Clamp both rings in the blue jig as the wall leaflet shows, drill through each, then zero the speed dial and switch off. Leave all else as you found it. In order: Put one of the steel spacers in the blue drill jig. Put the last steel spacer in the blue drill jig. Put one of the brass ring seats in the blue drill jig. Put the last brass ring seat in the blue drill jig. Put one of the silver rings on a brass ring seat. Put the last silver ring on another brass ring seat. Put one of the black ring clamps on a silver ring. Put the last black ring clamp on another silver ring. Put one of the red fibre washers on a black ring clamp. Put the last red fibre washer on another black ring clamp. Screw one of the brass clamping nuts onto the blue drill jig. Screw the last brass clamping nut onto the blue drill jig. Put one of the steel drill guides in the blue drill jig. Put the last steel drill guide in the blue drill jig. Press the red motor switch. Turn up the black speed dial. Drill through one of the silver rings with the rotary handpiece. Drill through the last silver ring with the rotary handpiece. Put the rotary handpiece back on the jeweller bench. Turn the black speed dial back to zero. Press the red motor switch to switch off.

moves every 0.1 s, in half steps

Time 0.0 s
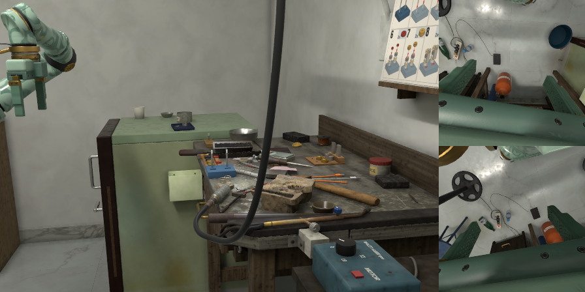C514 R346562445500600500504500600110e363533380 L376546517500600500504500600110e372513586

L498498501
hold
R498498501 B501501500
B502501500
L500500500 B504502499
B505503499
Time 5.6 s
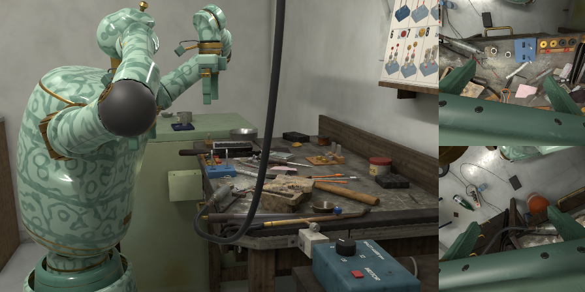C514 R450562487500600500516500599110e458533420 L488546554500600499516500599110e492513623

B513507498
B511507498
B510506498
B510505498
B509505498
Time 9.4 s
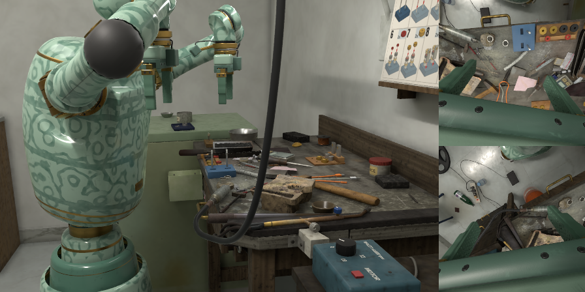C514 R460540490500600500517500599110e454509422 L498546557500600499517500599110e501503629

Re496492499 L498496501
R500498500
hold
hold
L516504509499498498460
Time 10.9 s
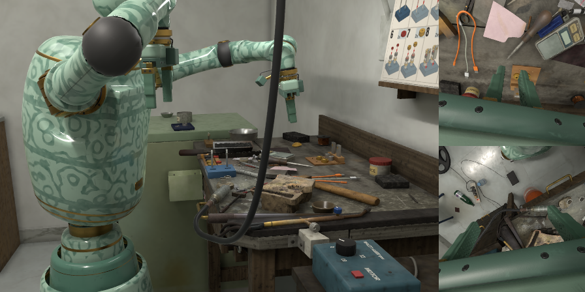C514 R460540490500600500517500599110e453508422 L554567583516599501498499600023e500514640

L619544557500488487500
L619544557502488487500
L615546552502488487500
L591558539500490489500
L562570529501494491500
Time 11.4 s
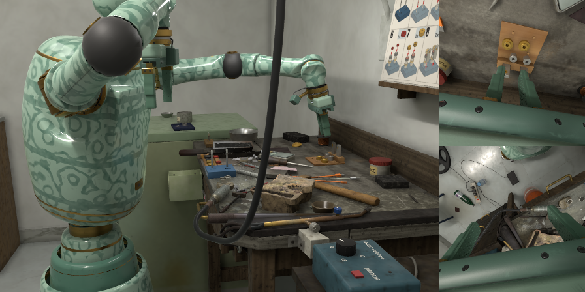C514 R460540490500600500517500599110e453508422 L582582597524597503488500599023e505524631

L531564514
L508546504
L500522500
hold
hold
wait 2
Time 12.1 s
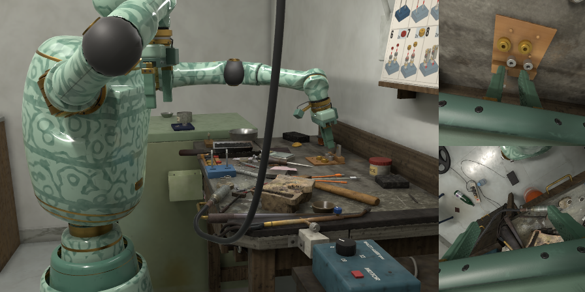C514 R460540490500600500517500599110e453508422 L584590598526597504487500599023e506530629

hold
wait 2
L499510498500498500500
L501522497
L502526499
L502522499
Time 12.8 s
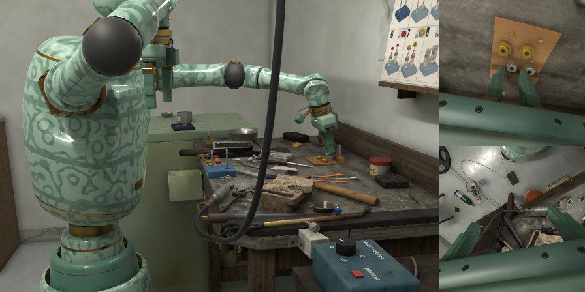C514 R460540490500600500517500599110e453508422 L585595598526597504486500599023e506532628

L499520498
L497516499
L498514501
L498514501
L500508500
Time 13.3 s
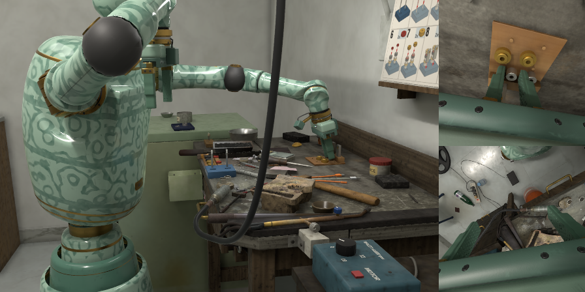C514 R460540490500600500517500599110e453508422 L585600597526597504487500599023e506535627

L500502500500500500486
hold
hold
hold
L498496501
L498484501
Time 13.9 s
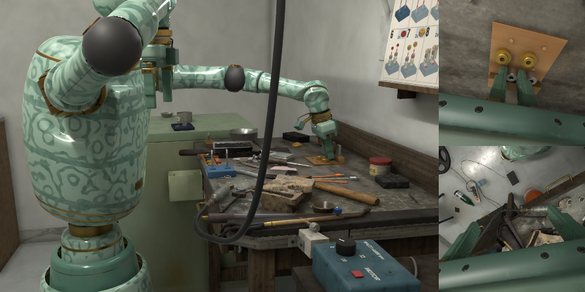C514 R460540490500600500517500599110e453508422 L585599597525597504486500599017e506535627

L500468500
L500448500
L496430499
L474420492498496501500
L450420484498494501500
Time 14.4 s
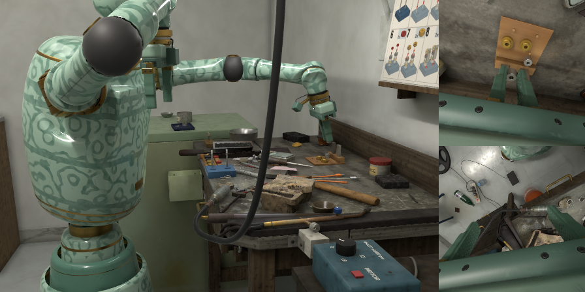C514 R460540490500600500517500599110e453508422 L581582596526596504485500599017e505526630

L416448475500490500500
L388482466501486502500e474486556
L376498462499486503500
L376500462499486503500
L374500463501486502500
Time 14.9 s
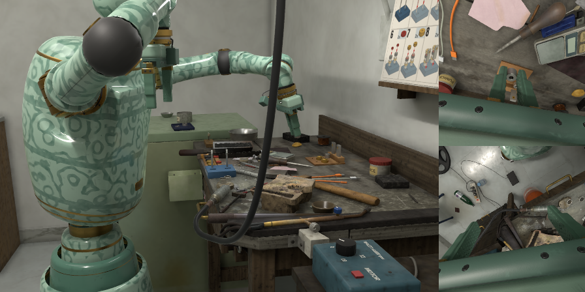C514 R460540490500600500517500599110e453508422 L551578587526596507473501596017e499521644

L374500463501484502500
L376500464499484503500
L376500462499486504500
L373500461499486503500
L376498462501486502500
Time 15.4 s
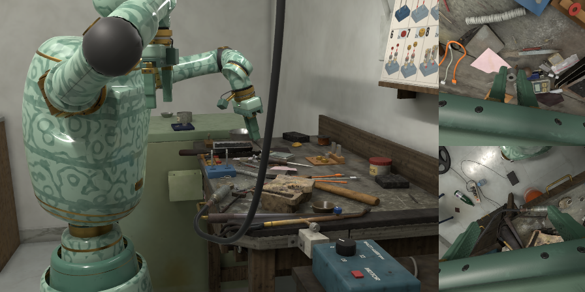C514 R460540490500600500517500599110e453508422 L517578576525596510460501592017e498519644

L385500465501486502500
L402500470499488503500
L426500478499492503500
L450500486501494502500
L474500492
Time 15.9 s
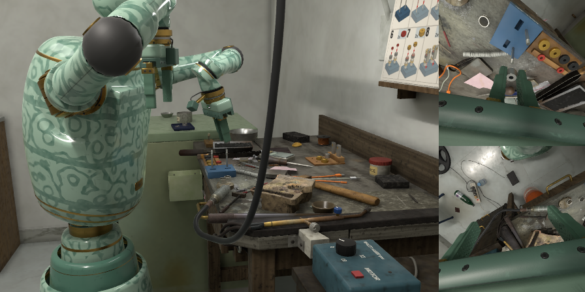C514 R460540490500600500517500599110e453508422 L497578570523596512452500588017e503519633

hold
hold
hold
L500504500
L500510500
L500514500
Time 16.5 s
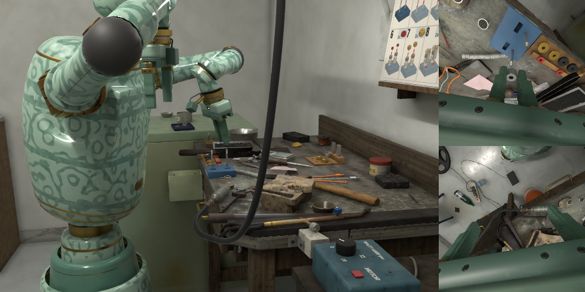C514 R460540490500600500517500599110e453508422 L497579570523597513452500588017e504519633

L500514500
L501512497e503514501
L499512498e502516499
L500516500
L500516500
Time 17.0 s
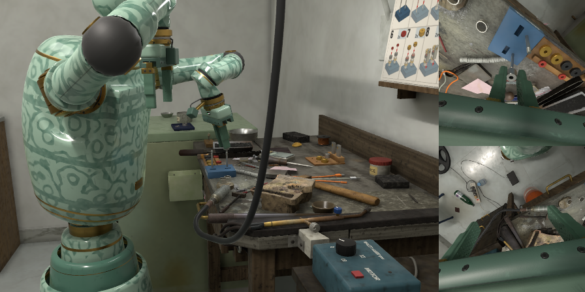C514 R460540490500600500517500599110e453508422 L497583570523597513452500588017e504523632

L498512501
L498506501
L498502501
L498502501501500502500
L498504501
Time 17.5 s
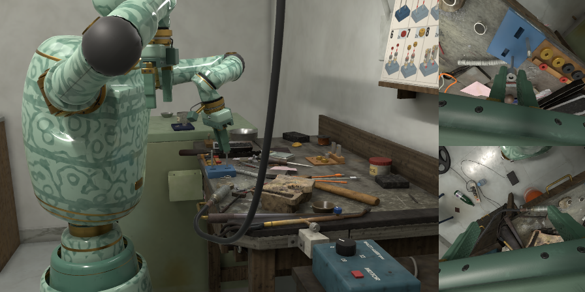C514 R460540490500600500517500599110e453508422 L497585570522597513452500588017e505524632

L498508501
L498516501
L498526501
L497530499
L497528499
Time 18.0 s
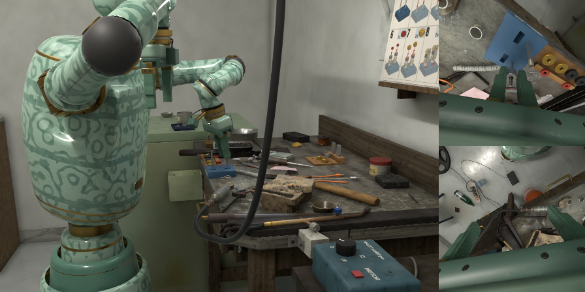C514 R460540490500600500517500599110e453508422 L498591570522597513452499588017e505527632

L498526501
L498522501
L497514499
L498510501
hold
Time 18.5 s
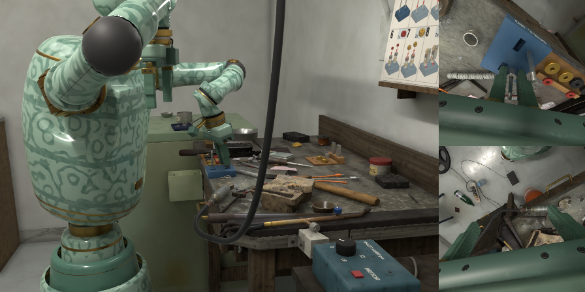C514 R460540490500600500517500599110e453508422 L498596570522597513452499588017e505531631

hold
hold
L497500499500500500510
L497500499500500500508
hold
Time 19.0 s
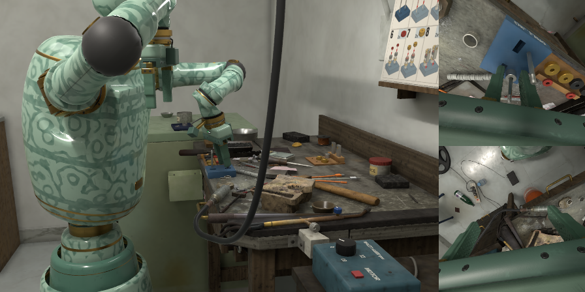C514 R460540490500600500517500599110e453508422 L497596569522597513452499588025e505531631

hold
L500490500
L500472500
L503446501
L505418502
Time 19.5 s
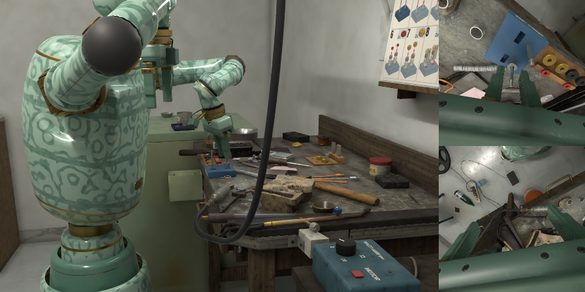C514 R460540490500600500517500599110e453508422 L498588570522597513452499588025e505527632

L531420514500504500503
L575450530501510497500
L607476544502512495500e470486564
L618492549502514495500
L623498551502514495500
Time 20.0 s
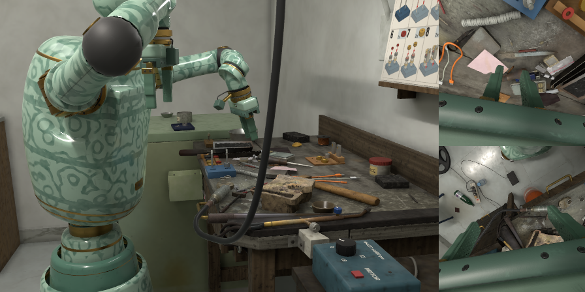C514 R460540490500600500517500599110e453508422 L522578580526596511462500592028e498519644

L621500552502514493500
L621500552502514493500
L623500551502514493500
L624500548502516493500
L620500550502516493500
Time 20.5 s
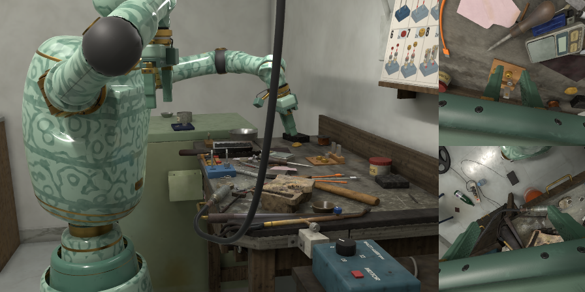C514 R460540490500600500517500599110e453508422 L555577593531595508475500597028e496520648

L621500552502514493500
L623500551502514493500
L607516542502512493500
L580544533502510493500
L547556519
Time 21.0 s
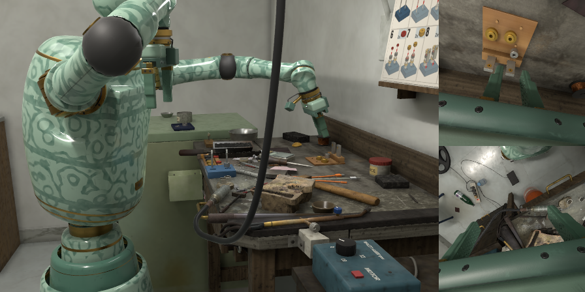C514 R460540490500600500517500599110e453508422 L582583605536593505485500599028e501525641

L520550508
L503532501501502497500
L497514499
hold
L500500500
hold
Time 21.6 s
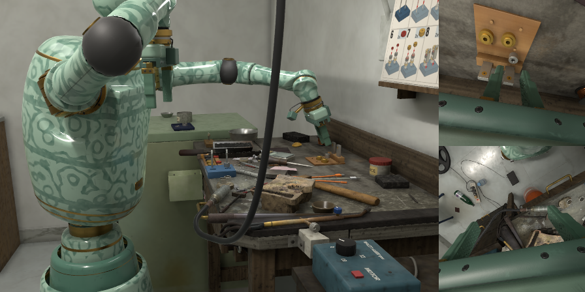C514 R460540490500600500517500599110e453508422 L584589606537593505486500599028e501529640

L500508500
L498520501
L498528501
L500530500
L500526500
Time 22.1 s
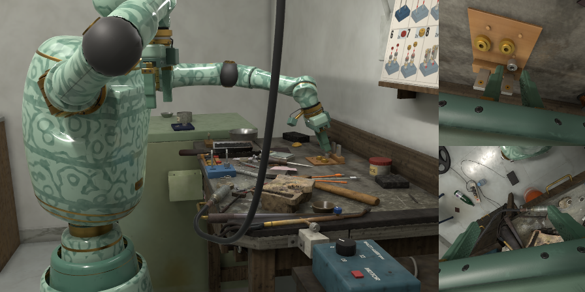C514 R460540490500600500517500599110e453508422 L584595606537593505486500599028e502532639

L497520499
L498516501
L498516501
L500512500
hold
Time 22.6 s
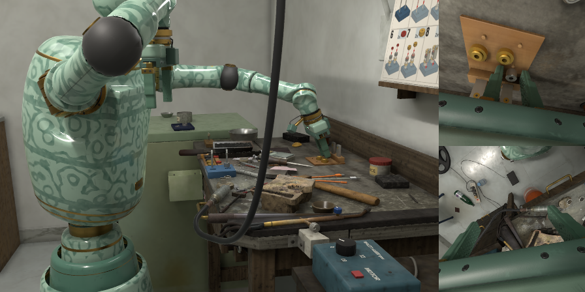C514 R460540490500600500517500599110e453508422 L584600606537593505486500599028e502535639

L498500501500500500482
hold
hold
hold
L500490500
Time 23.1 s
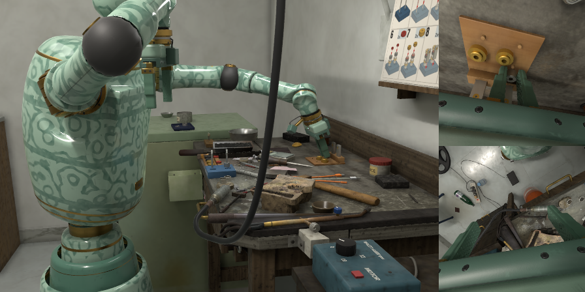C514 R460540490500600500517500599110e453508422 L584600606537593505486500599017e502535639

L500478500
L500458500
L500440500
L490422495500498500500
L472412489500492500500
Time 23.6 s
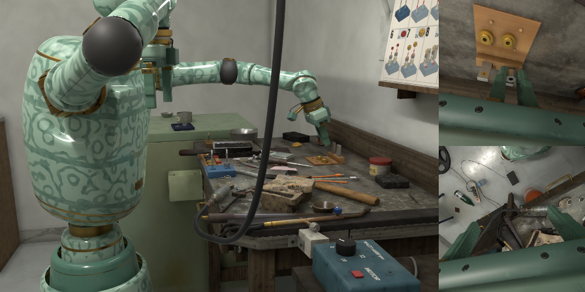C514 R460540490500600500517500599110e453508422 L583587605537593505486500599017e501528640

L446426481500484500500
L416462467500474500500
L396490461501466502500
L389500459501464502500
L384500457499464503500
